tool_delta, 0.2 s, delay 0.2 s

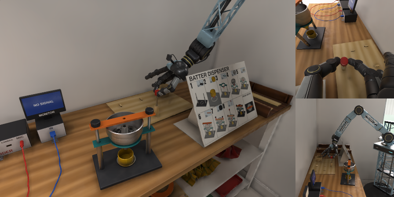R 60 369 771, -69 67 -26, -35 0 94, 19, tips 0 -24 175, 30 115 164, 0 18 177, -30 111 168. Camera 520, 1 47 88, 100 -2 0

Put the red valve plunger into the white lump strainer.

R528499475500500500485t500519493i500487509m500472487r500497502
